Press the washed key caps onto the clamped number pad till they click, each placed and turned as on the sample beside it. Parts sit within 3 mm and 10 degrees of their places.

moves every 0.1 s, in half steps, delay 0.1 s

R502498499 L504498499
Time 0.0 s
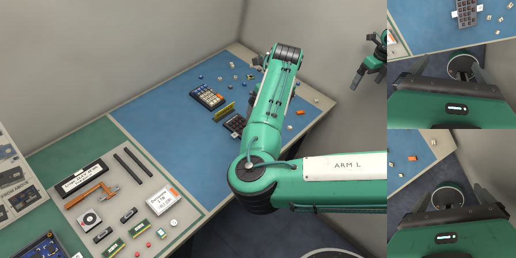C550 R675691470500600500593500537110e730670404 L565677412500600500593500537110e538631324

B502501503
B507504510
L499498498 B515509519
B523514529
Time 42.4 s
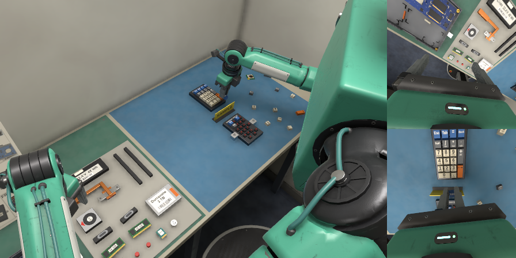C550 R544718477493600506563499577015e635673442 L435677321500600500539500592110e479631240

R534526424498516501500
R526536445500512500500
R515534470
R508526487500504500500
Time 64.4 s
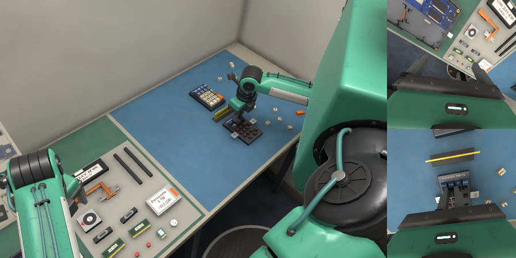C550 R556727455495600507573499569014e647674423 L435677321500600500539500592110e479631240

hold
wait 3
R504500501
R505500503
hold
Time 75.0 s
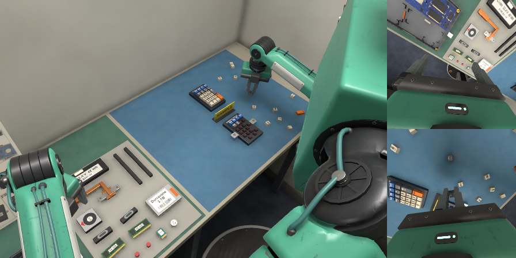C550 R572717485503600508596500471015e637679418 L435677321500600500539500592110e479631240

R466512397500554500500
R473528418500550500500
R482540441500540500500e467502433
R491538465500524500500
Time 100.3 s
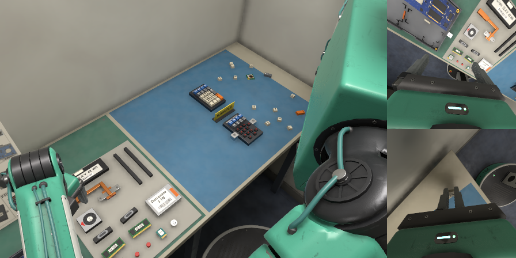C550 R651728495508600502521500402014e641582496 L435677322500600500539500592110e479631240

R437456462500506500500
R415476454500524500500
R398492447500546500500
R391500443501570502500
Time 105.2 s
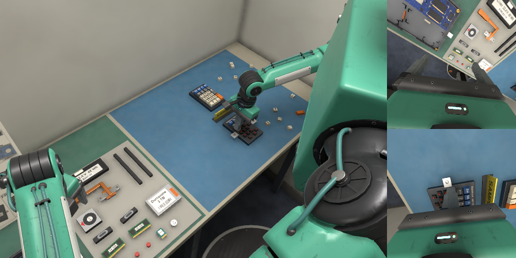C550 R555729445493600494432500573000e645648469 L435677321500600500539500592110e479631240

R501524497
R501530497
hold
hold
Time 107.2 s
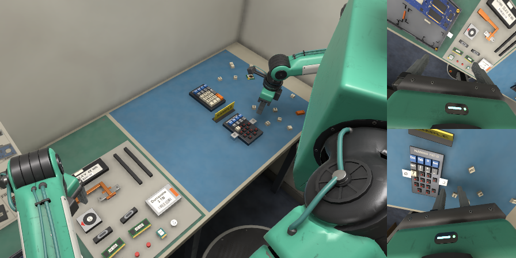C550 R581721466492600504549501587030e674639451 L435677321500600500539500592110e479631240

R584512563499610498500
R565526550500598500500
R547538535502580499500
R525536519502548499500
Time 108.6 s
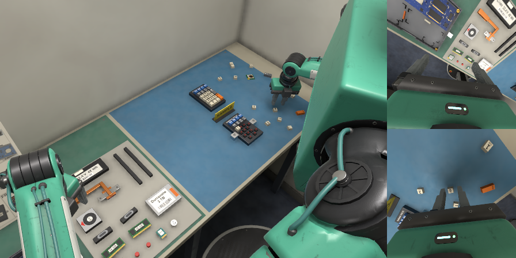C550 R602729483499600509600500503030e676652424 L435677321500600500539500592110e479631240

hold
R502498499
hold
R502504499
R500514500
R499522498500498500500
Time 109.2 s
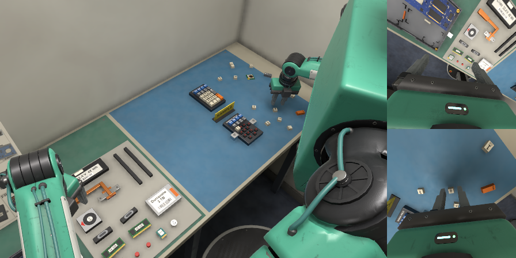C550 R602730483499600509600500503030e675653424 L435677321500600500539500592110e479631240

R499526498
R501522497500498500500
R502514499
R502506499
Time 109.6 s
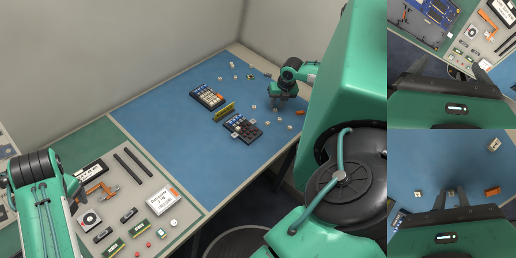C550 R602735483500600509600500504030e674654424 L435677321500600500539500592110e479631240

hold
hold
R502498499500500500470
hold
hold
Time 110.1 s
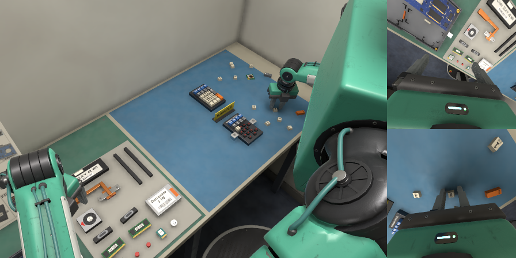C550 R602736483500600509600500505030e673654424 L435677321500600500539500592110e479631240

hold
hold
hold
R500488500
R499472498
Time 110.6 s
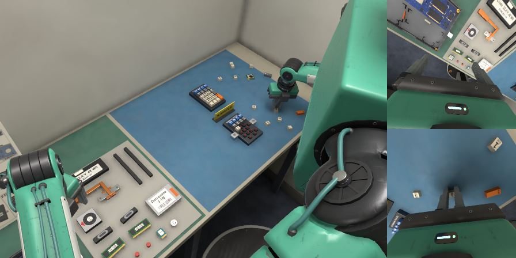C550 R602736483500600508600500505015e673654424 L435677321500600500539500592110e479631240

R494452494500494500500
R483440487500488500500
R463446472500478500500
R444460459500470500500e496492533
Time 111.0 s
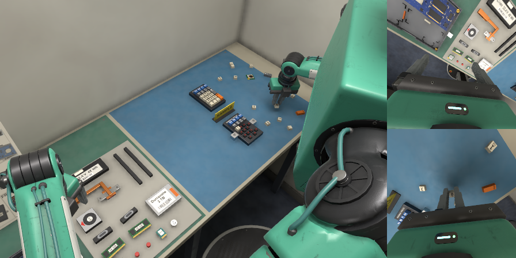C550 R600727481499600509600500509015e676652426 L435677321500600500539500592110e479631240

R425480447500466500500
R412492438500462500500
R407498434500462500500
R408498433499462503500
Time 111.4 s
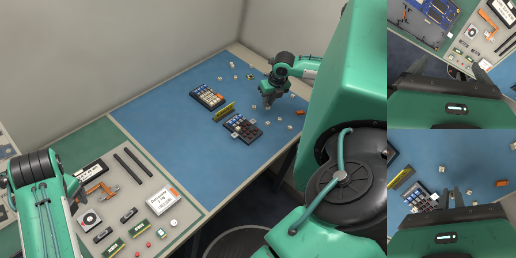C550 R585722470498600509594499533015e672653433 L435677321500600500539500592110e479631240

R412502437499462503500
R417506441500462500500
R434514452500468500500
R455522464498474501500
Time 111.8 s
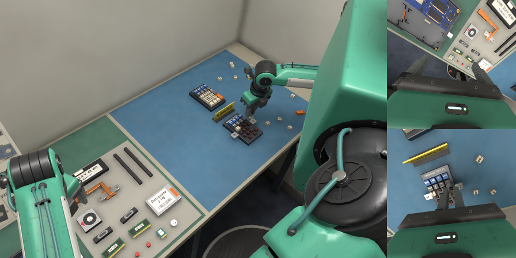C550 R566722457495600508582499558015e660660439 L435677321500600500539500592110e479631240

R477520480499484503500
R491514490501492502500
hold
hold
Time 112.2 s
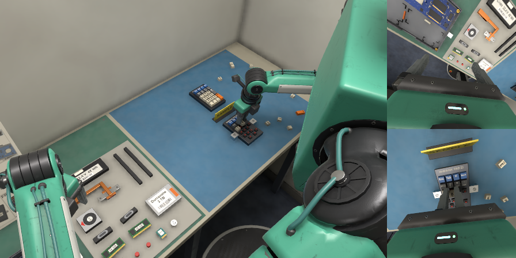C550 R559727452494600507573500568015e654664441 L435677321500600500539500592110e479631240

hold
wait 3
R503500501
hold
hold
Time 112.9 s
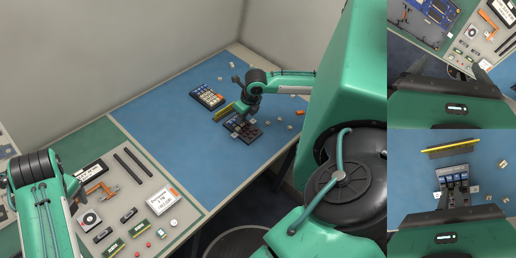C550 R559727452494600507573500568015e654664441 L435677321500600500539500592110e479631240

R502498499
hold
R502500499
R501502497
R499506498
R499510498
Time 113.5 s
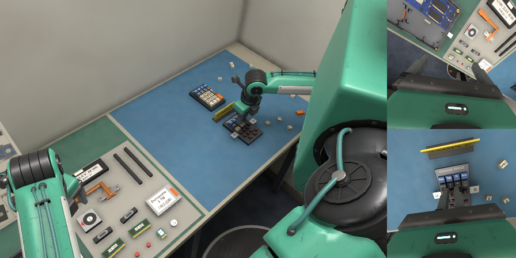C550 R559727452494600507573500568015e654664441 L435677321500600500539500592110e479631240

R502510499
R502508499
R502506499500500500510
R502502499500500500508
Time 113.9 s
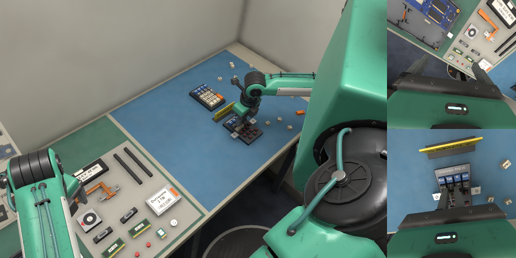C550 R558730452494600507573500568015e654664440 L435677321500600500539500592110e479631240

hold
hold
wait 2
R503494501
R503488501500500500478
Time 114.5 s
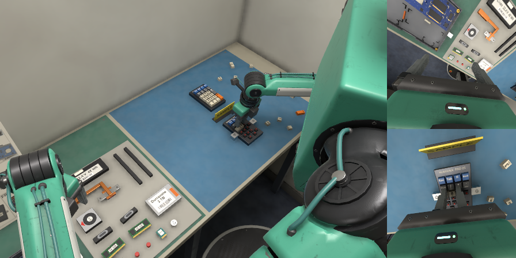C550 R559730452494600507573500568023e654664440 L435677321500600500539500592110e479631240

R502490499
hold
hold
hold
R502504499
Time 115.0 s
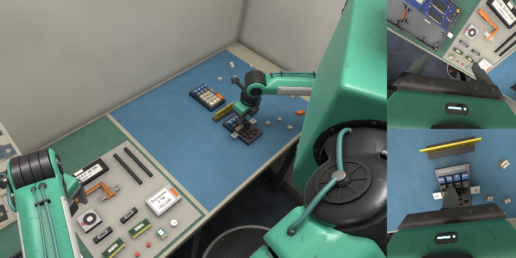C550 R559728452494600507573500568000e654664440 L435677321500600500539500592110e479631240

R502510499
R502516499
R502518499
R502524499
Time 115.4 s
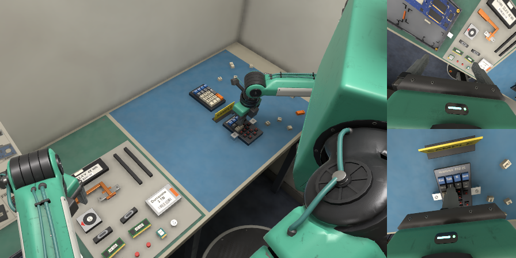C550 R559730452494600507573500568000e654664440 L435677321500600500539500592110e479631240

R502532499
hold
hold
hold
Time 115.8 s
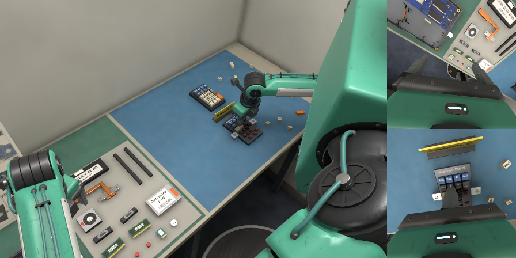C550 R559730452494600507573499568000e653664440 L436677321500600500539500592110e479631241

R502532499
R502530499
R502512499
R503494501
R503486501499504503500
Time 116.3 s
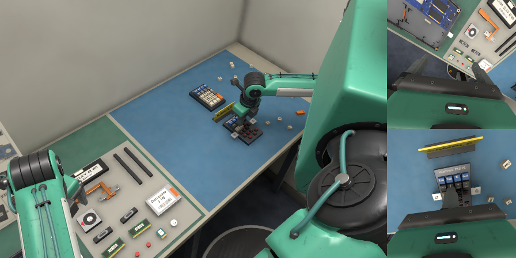C550 R559730452495600507573499568000e653665440 L435678321500600500539500592110e479632240

R507480502501512502500
R522476501500534500500
R535472505500560500530
R554478512500584500500e525512422
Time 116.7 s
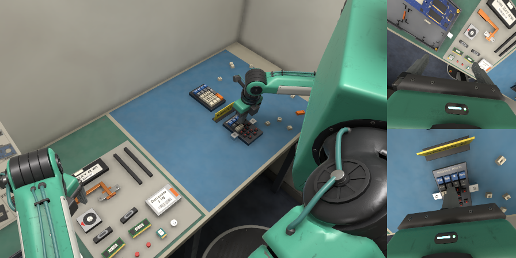C550 R560726453495600507581500559000e655665437 L435677321500600500539500592110e479631240

R568484515500598500500
R578492520500604500500
R580498520500606500500
R580504520502606499500
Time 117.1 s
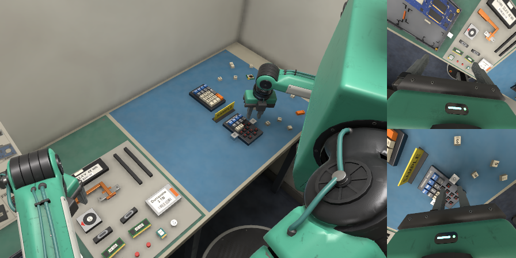C550 R574723456500600508600500495030e660667418 L435677321500600500539500592110e479631240

R576510519501602497500e476518401
R560522516499590498500e465520421
R544532511500574500500e461520439
R525530506502546499500
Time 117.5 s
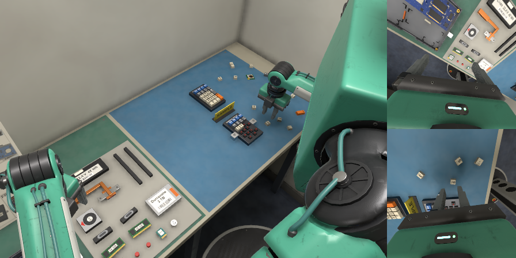C550 R589725460506600506570500429030e656671396 L435677321500600500539500592110e479631240

R511520503502520499500
R503510501500506500500
hold
hold
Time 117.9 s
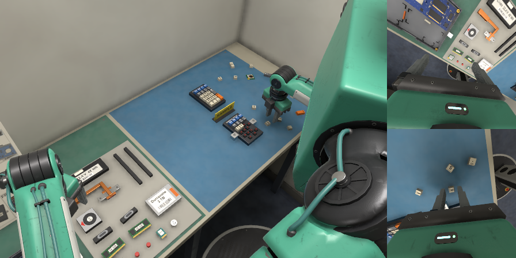C550 R593730461507600505552500415030e652673390 L435677321500600500539500592110e479631240

hold
R504510501500498500500
R506520500500496500500
R506526500500496500500
R504524501500496500500
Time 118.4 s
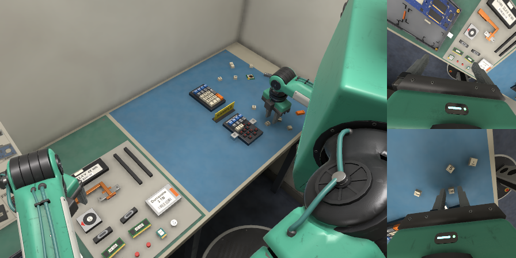C550 R593732461507600505554500416030e652673391 L435677321500600500539500592110e479631240

R503518501
R503512501
hold
hold
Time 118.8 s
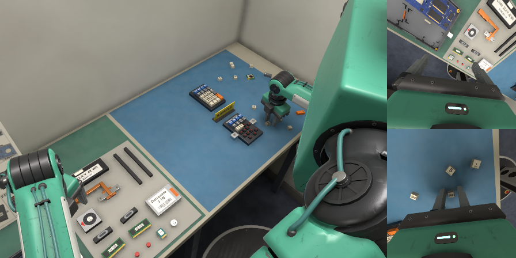C550 R593736461508600505555500416030e652673391 L435677321500600500539500592110e479631240

R502498499500500500470
hold
hold
hold
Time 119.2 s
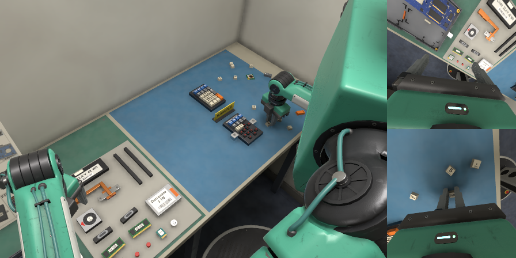C550 R593736461508600505555500416015e652673391 L435677321500600500539500592110e479631240

hold
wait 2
R501488502
R500472500501498502500
R499456498501484502500
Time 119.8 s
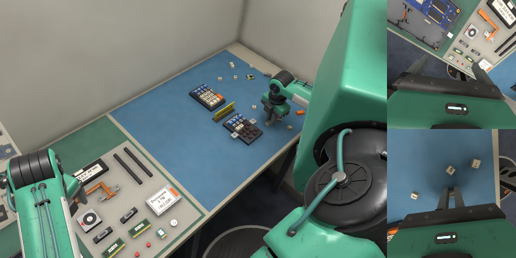C550 R593734461507600505555500417015e652673391 L435677321500600500539500592110e479631240

R495446497500466500500e536482532
R486450496500438500500e552472561
R479464494500412500500e561462581
R472482490500396500500e557458595
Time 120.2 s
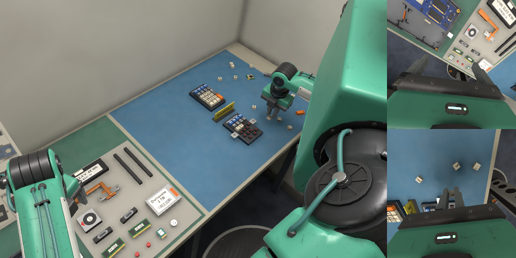C550 R591724460505600508580500440015e659669397 L435677321500600500539500592110e479631240

R465494489500390500500e548456606
R462498487498390501500e533454613
R460500488498388501500e521452620
R462500487498388501500e509450623
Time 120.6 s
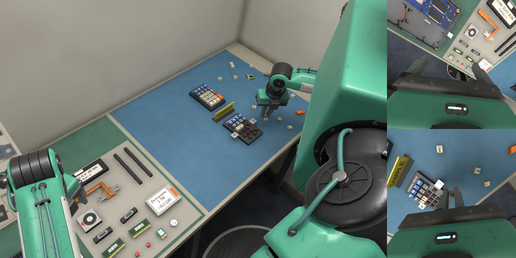C550 R582722458499600509599499517015e670660419 L435677321500600500539500592110e479631240

R463500489499390503500e495450624
R461498490499390503500
R460498488501388502500
R460498488500388500500
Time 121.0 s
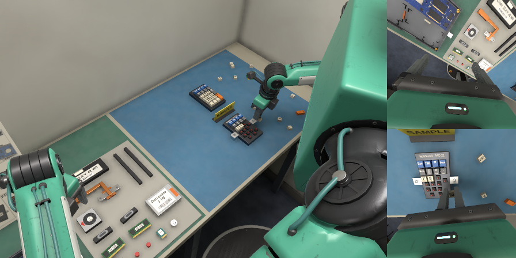C550 R574723455493600505554500584015e669649445 L435677321500600500539500592110e479631240

R460498488500390500500
R461500490498390501500
R465504489498392501500
R472510492501404502500
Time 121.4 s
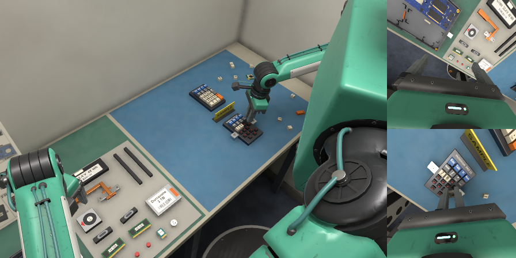C550 R565723453492600498475500597015e658640468 L435677322500600500539500592110e479631240

R481516494501422502500
R490514495500450500500
R497510497500476500500
hold
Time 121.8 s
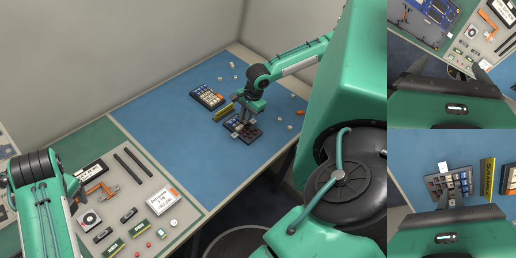C550 R561726452494600494433500574015e649637476 L435677322500600500539500592110e479631240

hold
hold
R502502499
R502504499
R504508499
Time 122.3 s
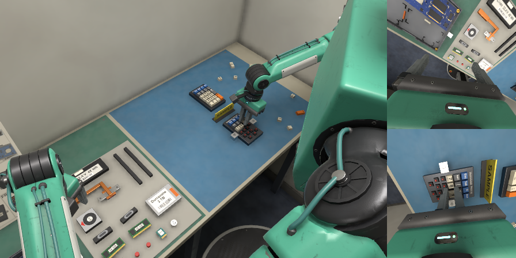C550 R561727451494600494432500573015e648638476 L435677321500600500539500592110e479631240

R502510499
R502510499e501514489
R502506499500500500510
R502504499500500500507
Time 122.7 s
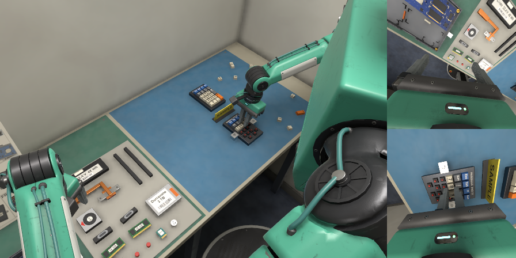C550 R562729451494600494432500573015e649639475 L435677321500600500539500592110e479631240

hold
hold
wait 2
R501494497
R501488497500500500479
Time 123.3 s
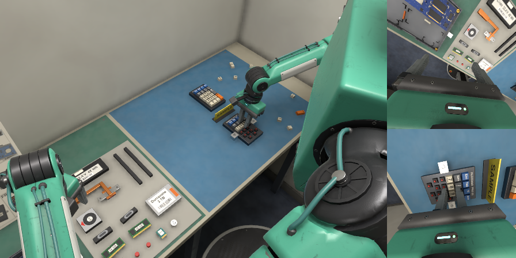C550 R562730451494600494432500573022e649640474 L435677321500600500539500592110e479631240

R502488499
R502494499
hold
R502500499
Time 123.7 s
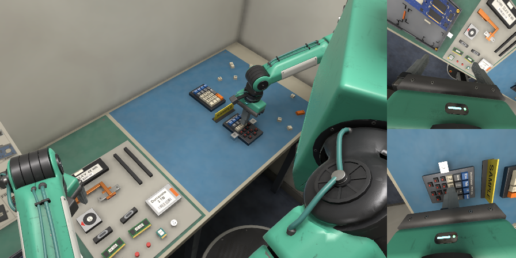C550 R562728451494600494432500573000e649639475 L435677321500600500539500592110e479631240

R502504499
R502510499
R501516497
R499518498
R501524497
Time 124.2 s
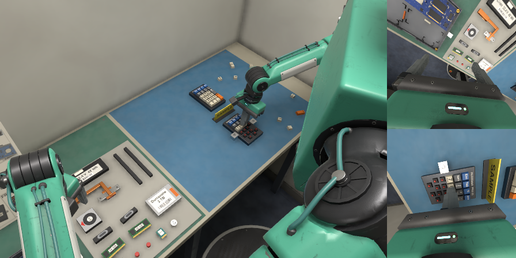C550 R562730451494600494432500573000e649640474 L435677321500600500539500592110e479631240

R501530497
R501532497
hold
hold
